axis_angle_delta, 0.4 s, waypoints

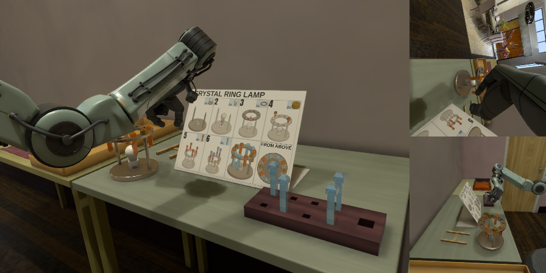R 707 199 194, 42 39 -82, -67 74 1, 13, tips 19 34 148, 20 79 150, 8 52 89, -13 49 80. Base. Camera 297 -530 397, 56 77 -29, 79 -61 -9

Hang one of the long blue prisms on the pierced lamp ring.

position: 3.7 -13.8 -1.2; rotation: -0.14 0.06 -0.99 10.5; gripper: 1.3; thumb: 0.0 0.0 0.0; index: 0.0 -0.1 0.0; middle: 0.0 0.0 0.0; ring: 0.0 0.0 0.0
base: 0.0 0.0 0.0
